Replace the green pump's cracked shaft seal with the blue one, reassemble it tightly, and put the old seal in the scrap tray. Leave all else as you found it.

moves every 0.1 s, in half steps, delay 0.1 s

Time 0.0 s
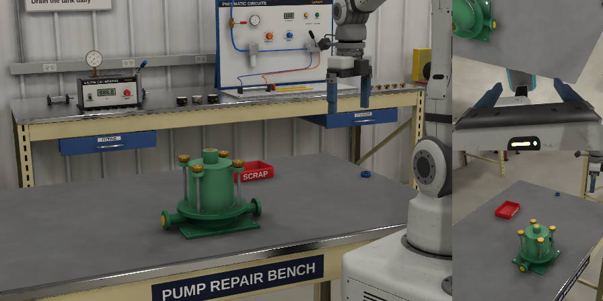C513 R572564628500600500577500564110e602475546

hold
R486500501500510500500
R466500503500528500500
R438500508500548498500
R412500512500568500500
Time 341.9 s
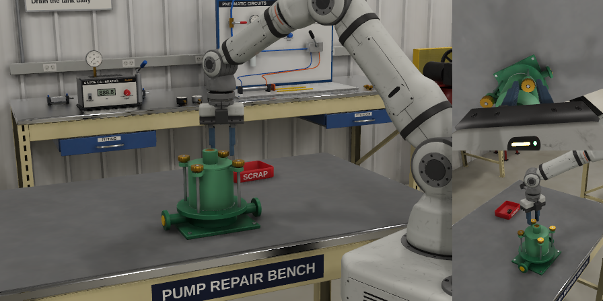C513 R496594646500600500599500511037e557499587

R502500500500384500500
R502498500500384500500
R500500500500382500500
R500500500500382500500
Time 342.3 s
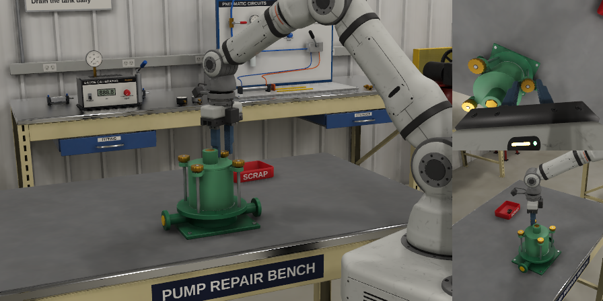C513 R496594646500600500548500588037e558499587

R500500500500382498500
R500498500500382498500
R500500500500382500500
R502500500500382500500
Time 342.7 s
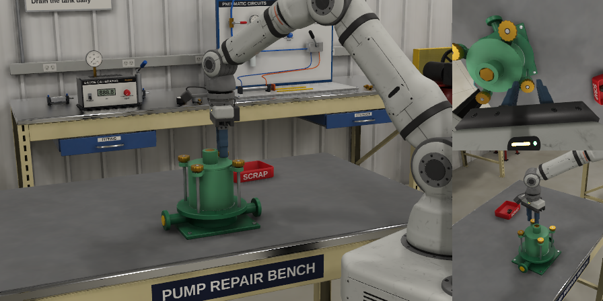C513 R496594646500600500465500594037e557499587

R502498500500382500500
R500498498500382500500
R500500500500382500500
R500500500500390500482
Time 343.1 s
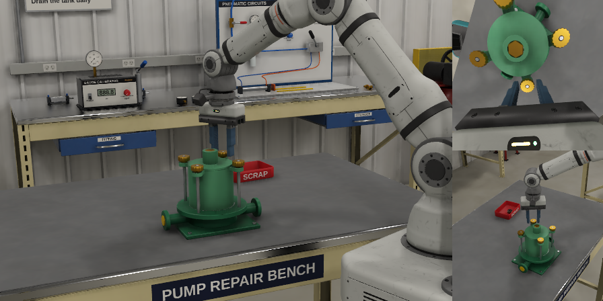C513 R496594646500600500411500545037e558499587

R500500500500430500500
hold
R500500500500496500500
hold
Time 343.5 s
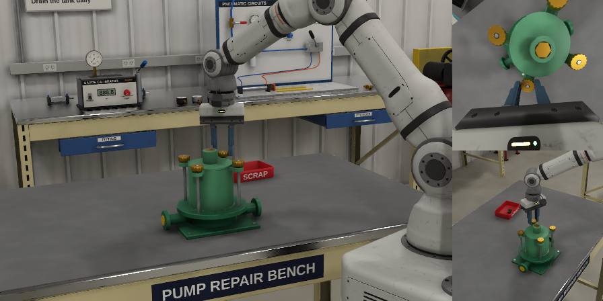C513 R496594646500600500400500504028e558499587

hold
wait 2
R498500500500546500500
R498500500500592500500
R498500500500614500500
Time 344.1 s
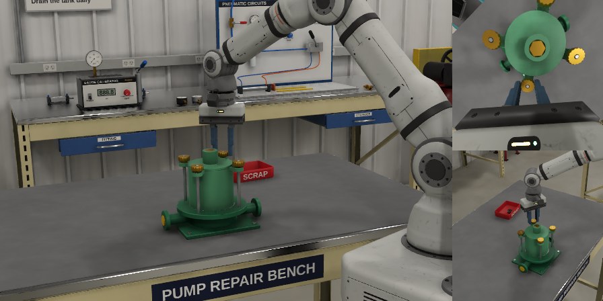C513 R496594646500600500403500525028e558499587

R498500500500616500500
R498500500500616500500
R498500500500616500500
R498500500500616500500
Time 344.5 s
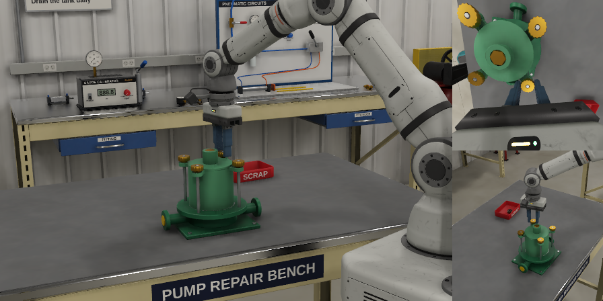C513 R496594646500600500453500588028e557499587

R498500500500618500500
R498500500500618500500
R498500500502616500500
R498500500502616500500
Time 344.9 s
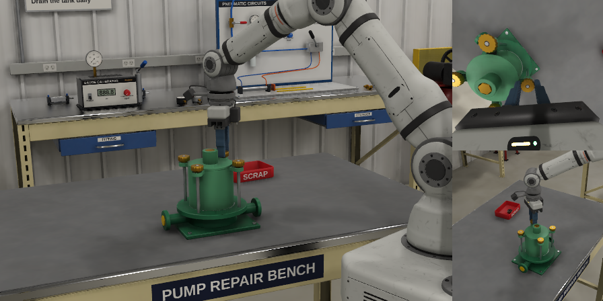C513 R496594646500600500544500590028e557499587

R498500500502616500500
R498500500500616500500
R498500500502616500500
R498500500502616500500
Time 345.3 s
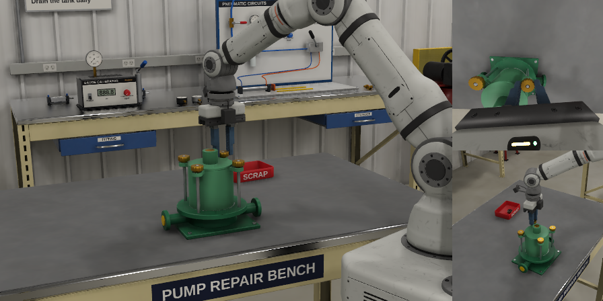C513 R496594646500600500593500538028e557499587

R498500500500614500500
R498500500500604500500
R498500500500592500500
R498500500502586500500
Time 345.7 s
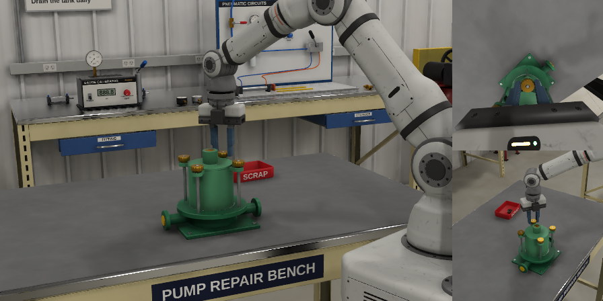C513 R496594646500600500593500462028e557499587

R498500500502584500500
R498500500500584502500
R498500500500584502500
R498500500500586500500
